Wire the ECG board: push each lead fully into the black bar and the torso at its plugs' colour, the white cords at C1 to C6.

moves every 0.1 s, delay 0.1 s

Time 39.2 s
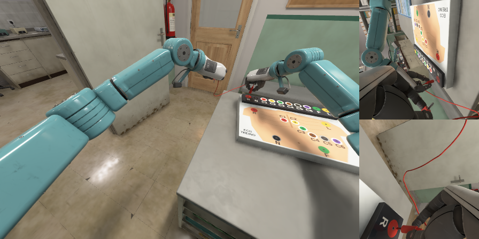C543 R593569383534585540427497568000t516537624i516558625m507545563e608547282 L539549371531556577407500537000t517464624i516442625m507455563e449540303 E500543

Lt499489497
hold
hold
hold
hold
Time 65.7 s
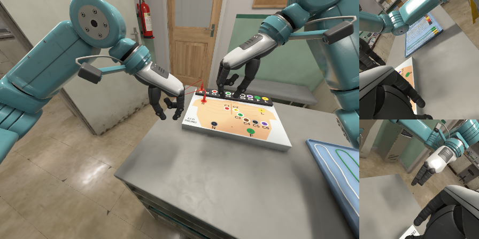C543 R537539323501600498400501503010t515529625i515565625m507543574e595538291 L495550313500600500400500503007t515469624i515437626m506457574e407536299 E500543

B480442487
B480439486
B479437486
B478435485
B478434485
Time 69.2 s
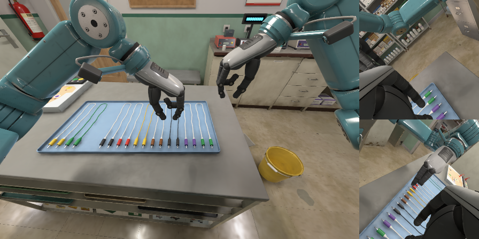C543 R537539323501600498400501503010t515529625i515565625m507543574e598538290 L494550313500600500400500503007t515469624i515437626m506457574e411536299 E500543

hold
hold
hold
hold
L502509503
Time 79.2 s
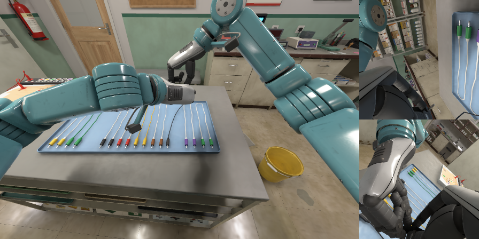C543 R503545342498600499400498503000t515536624i516558625m507543571e569534300 L503549337502550587400500502001t515465624i516443626m507455563e409542298 E500543

Rm500500497
Rm500500497
hold
Rm500500497
Lt501494498i501505498
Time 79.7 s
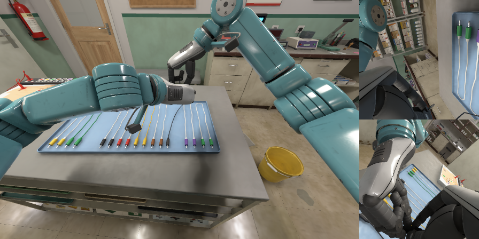C543 R503545342498600499400498503000t516536624i517558625m507543567e569534300 L503549337502550587400500502001t516465624i516443626m507455563e409542298 E500543

Rm500500497 Lt501500500i500501500
Lt500501500i500499500
Lt500502500i500499500
Rm500501499 Lt500502500i500498500
Lt500503500i500498500
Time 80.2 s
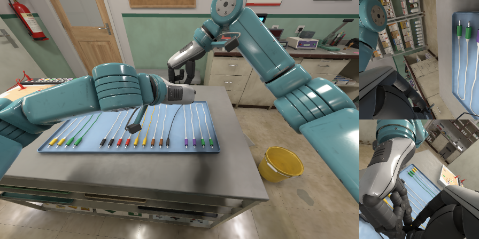C543 R503545342498600499400498503000t516536624i517558625m507543563e569534300 L503549337502550587400500502004t516467624i516441626m507455563e409542298 E500543

Lt500504500i499495500m500501504
Lt500503500
Lt500501500m500501508
Li500499500m500500505
L500498497m500499504
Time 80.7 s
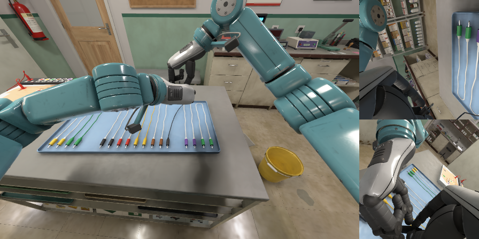C543 R503545342498600499400498503000t516536624i517558625m507544563e569534300 L503549337502550587400500502009t515470624i515436626m507456569e409542298 E500543

L500495491m500500502
L498493483m500500502
L496494474m500500502
R503500500 L489506471499500500500m500500502
R508500500 L479527473498500500500
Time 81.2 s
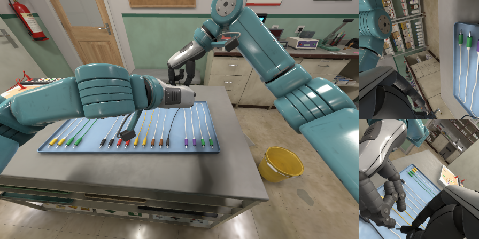C543 R503545342498600499400498503000t516536624i517558625m507544563e569534300 L501547329502550587400500503009t515470624i516436626m507456573e408540297 E500543

R515500500 L476539480492500500500
R524499499e520501497 L482536489481500500500
R533499499e526501495 L491526496474500500500i500501500
R538499499 L497517500471500500500
R537500499 L499513503471500500500
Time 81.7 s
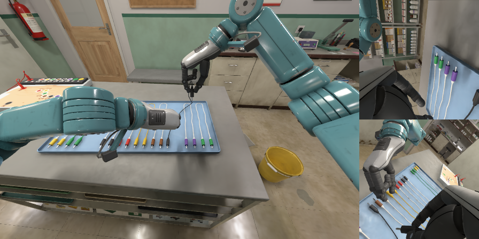C543 R515545341498600500400498503000t516536624i517558625m507544563e577535299 L492564321502572569400500503009t515470624i516436626m507456574e398546291 E500543

R535499499 L500512504471500500500
R529499499 L500512504471500500500t500499500
R520499499 L500512504471500500500
R510500499 L500511504474500500500
R504500500t503515495m500501500 L500510503478500500500
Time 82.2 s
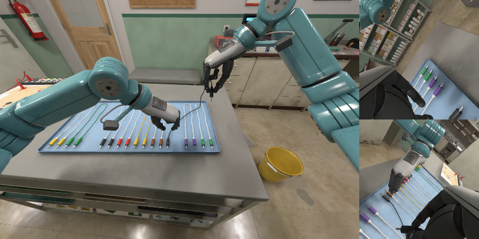C543 R530545340497600499400497503000t516536624i517558625m507544563e588537295 L492572322500597523400500503008t516469624i516437626m507456574e402546294 E500543

R501500500 L500508502484500500500
L500506502489500500500e505500503
L500503501493500500500
hold
hold
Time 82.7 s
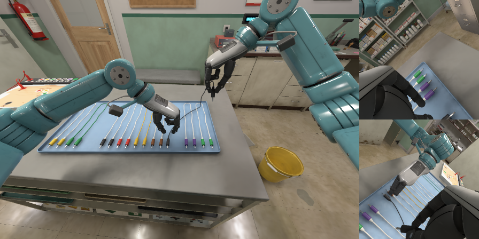C543 R530545340498600499400498503000t516536624i517558625m507545563e588537295 L492575322500600500400500503007t516469624i516437626m507456574e407547296 E500543

hold
L499508500
L498515499
L498519497
L498520497
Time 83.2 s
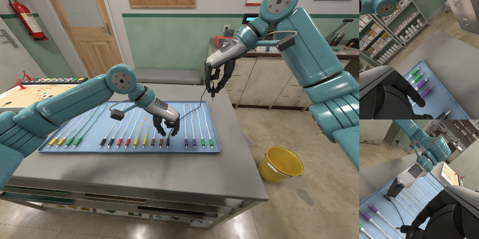C543 R530545340498600499400498503000t516536624i517558625m507545563e588537295 L492579321500600500400500503007t516469624i516437626m507456574e406549295 E500543

L499519497
L499517496
L500513496501500500500
L500510496
L500506498
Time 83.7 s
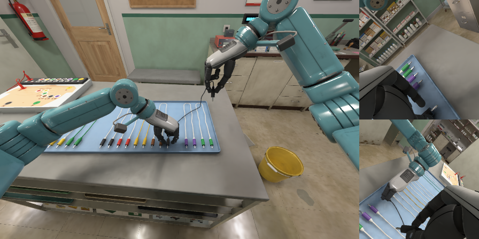C543 R530545340498600499400498503000t516536624i517558625m507545563e588537295 L491587319500600500400500503007t516469624i516437626m507456574e404554293 E500543

L500503498
hold
Lt499495500i500506500
hold
Lt500495500i501507500
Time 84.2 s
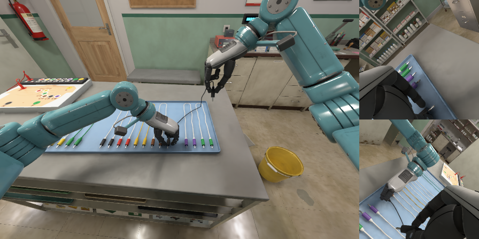C543 R530545340498600499400498503000t516536624i517558625m507545563e588537295 L491588319500600501400500503004t515467625i515439626m507456574e404554293 E500543

Lt500495500i501508499
Lt501497499i501506498
Lt501493497i502509496m500500498
Lt501489496i502512495m500500497
Li502511496m500500497
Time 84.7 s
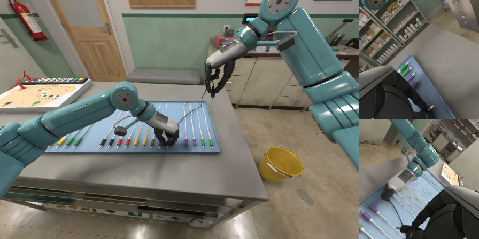C543 R530545340498600499400498503000t516536624i517558625m507545563e588537295 L491588319500600501400500503001t515465624i516443626m507456573e404554293 E500543

Lm500500497
Lm500500497
Lm500500497
hold
Lm500500497
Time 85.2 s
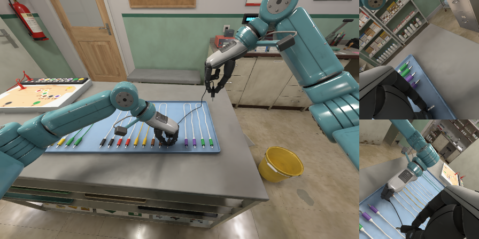C543 R530545340498600499400498503000t516536624i517558625m507545563e588537295 L491588319500600501400500503000t515465624i516443625m507456568e404555293 E500543

hold
L500497500
R501500501 L500493500i501510497m500500497
R507499506502503499500 L500484500
R515498513505506498500 L501477501500501500500
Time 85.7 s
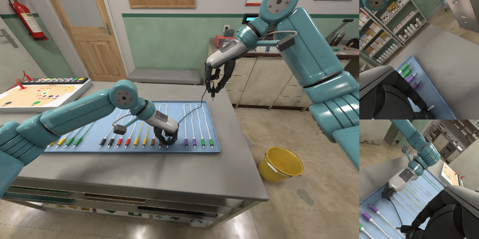C543 R531545340498600500400498503000t516536624i517558625m507545563e588537295 L491586319500600500400500503000t515465624i516443626m507456564e404554293 E500543

R523498520508509497500 L504471507503502500500
R530499526510512496500 L507467516507503499500
R533498529511514496500 L512466528514504497500
R533497530512514496500 L516467536519506497500e516481511
R533497530512513496500 L519468541522506496500e517482510
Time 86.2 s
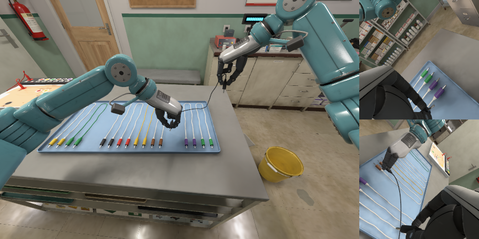C543 R545544353506599515403502523000t516536624i517558625m507545563e594535293 L495570328504599515400502509000t515465624i516443626m507456563e408547297 E500543

R533498530512513495500 L519469543522507496500
R533498530511514495500 L519469543523507496500
R532498530511514496500 L519470543523507496500
R532498530512513496500 L519470544523507496500
R532498530512513495500e507497495 L519470543523507496500
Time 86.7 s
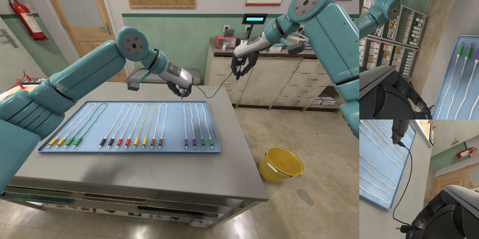C543 R564542369520593531412503547000t517536624i517558625m507545563e598534290 L507553351515585551403504523000t515465624i516443626m507456563e419539301 E500543

R530498528511512496500 L517474540521506496500
R526498524510511496500 L515477536519505496500t502489496m500499499
R519499518507508497500 L512481530516504497500
R512500512505505498500 L510484523513503498500
R506499506 L507489517510502498500
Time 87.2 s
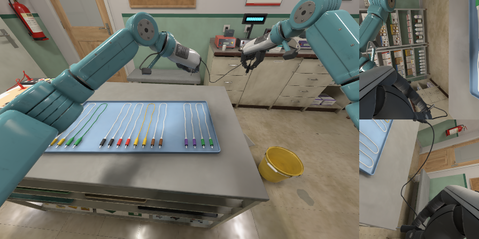C543 R577541381532586540422500562000t517536624i517558625m507545563e600533289 L515541370526564572406501533001t515464624i516443626m507455562e431536304 E500543

R502500501 L505493511506502498500
L502497506503501499500
hold
L500500500
hold
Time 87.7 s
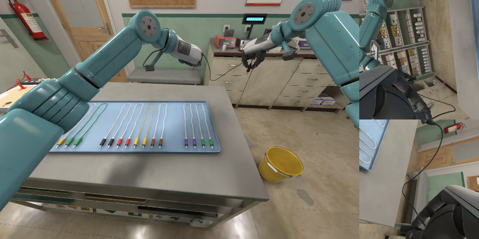C543 R579541382534584542423499564000t517536624i517558625m507545563e600533289 L518537375529556577407500536000t516464624i516443626m507455562e435535304 E500543

hold
hold
B500501500
B501504501
B503509502
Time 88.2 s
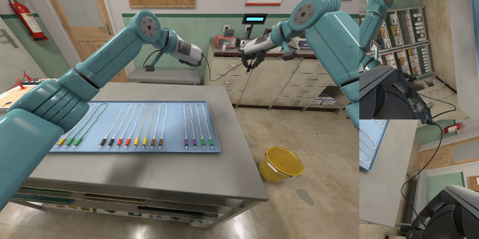C543 R579541382534584542423499564000t517536624i517558625m507545563e600533289 L518537375529556577407500535000t516464624i516443626m507455562e434535304 E500543

B505514503
B506519504
R499500500500501500500 B507523505
B508527506
B510531506
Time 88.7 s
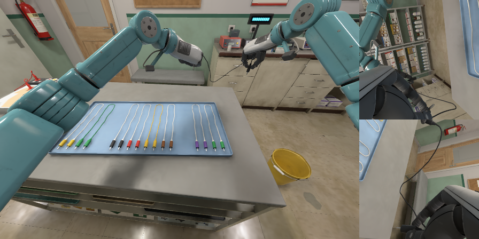C543 R579541382534584542423499564000t517536624i517558625m507545563e602533288 L518537375529556577406500535000t516464624i516443626m507455562e436536304 E500543

B511536507
R500500501 B512540508
B513543510
B514547510
B515550510
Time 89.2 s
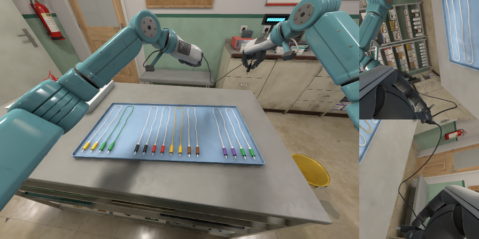C543 R579541383534584542423499564000t517536624i517558625m507545563e603533288 L518537375529556577406500535000t516464624i516443626m507455562e437535303 E500543

B516553511
B517556512
B518559513
B519561513
B519563513
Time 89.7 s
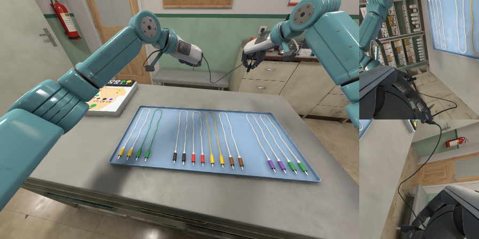C543 R579541382534584542423499564000t517536624i517558625m507545563e604533287 L518537375529556577406500535000t516464624i516443626m507455562e438536303 E500543

B519565514
B520567514
B521568514
B521569515
B521569515
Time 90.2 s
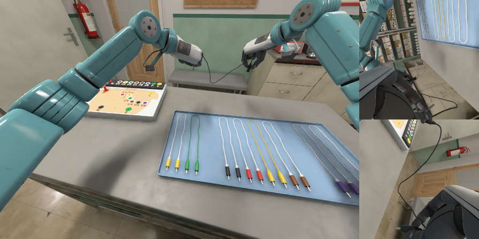C543 R579541382534584542423499564000t517536624i517558625m507545563e604533287 L518537375529556577406500535000t516464624i516443626m507455562e439535303 E500543

B521569515
B520570515
B520569514
B521568514
B521567514
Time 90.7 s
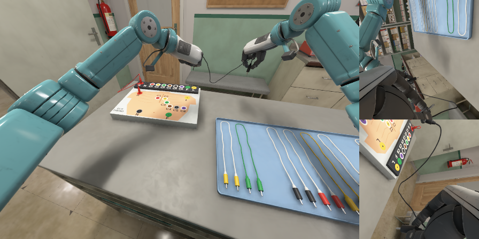C543 R579541382534584542423499564000t517536624i517558625m507545563e604533287 L518537375529556577407500535000t516464624i516443626m507455562e439536303 E500543

B520566514
B519565514
B519563514
B518560513
B517558512
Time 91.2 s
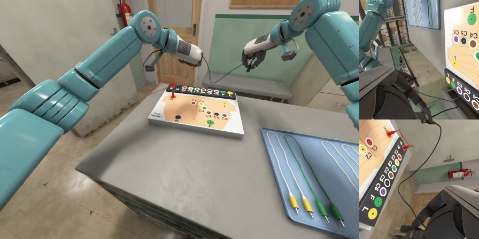C543 R579541382534584542423499564000t517536624i517558625m507545563e604533287 L518537375529556577407500535000t516464624i516443626m507455562e439536303 E500543

B517555511
Lt500490497i502511496 B516552511
B515549511
B514546510
B513542509
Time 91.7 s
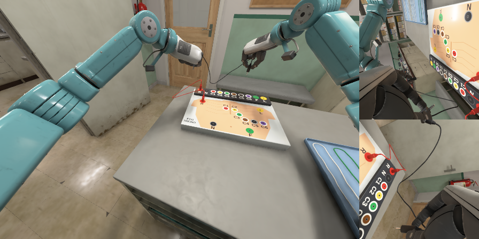C543 R579541382534584541423499564000t517536624i517558625m507545563e603533288 L518537375529556577407500535001t515465624i516443626m507455562e438536303 E500543

B511538508
B510534507
B509529506
B508525505
B507521504
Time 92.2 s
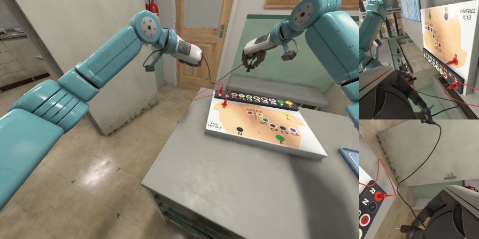C543 R579541382534584542423499564000t517536624i517558625m507545563e600533289 L518537375529556577407500536001t515465624i516443626m507455562e435536304 E500543

B505517504
B504512503
B503507501
hold
hold
